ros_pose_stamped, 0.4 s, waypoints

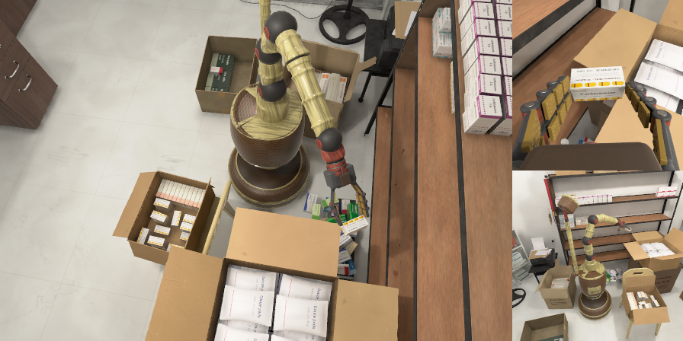R 406 -593 1099, 42 -69 -58, -85 -53 1, 80. Base. Camera 212 -1007 2323, -12 39 -91, 98 18 -5
pose: {position: {x: 0.4064, y: -0.5925, z: 1.0986}, orientation: {x: 0.779, y: -0.430, z: 0.396, w: 0.227}}
gripper: {position: 0.0804}
base: {forward: 0.0000, left: 0.0000, turn_left: 0.000}

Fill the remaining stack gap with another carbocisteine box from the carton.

pose: {position: {x: 0.5040, y: -0.4940, z: 1.1327}, orientation: {x: 0.812, y: -0.348, z: 0.430, w: 0.185}}
gripper: {position: 0.0770}
base: {forward: 0.0001, left: 0.0000, turn_left: 0.000}
